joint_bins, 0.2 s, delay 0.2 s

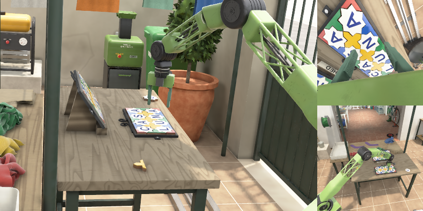R joints 13 52 72 0 55 49, 1014 -218 77, 0 0 -100, -88 -47 0, 74. Torso joints 617. Base. Camera -202 1450 699, 56 -77 -29, -79 -61 9

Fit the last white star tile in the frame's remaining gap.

129 122 125 128 137 127 255 128 128 128 128
